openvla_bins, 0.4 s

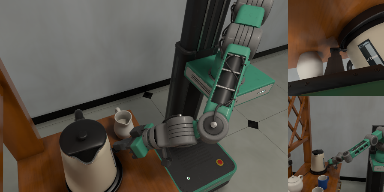R -91 172 716, -74 29 61, -45 47 -76, 0. Camera 663, 3 -73 -68

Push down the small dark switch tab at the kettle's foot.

148 99 92 128 119 120 93
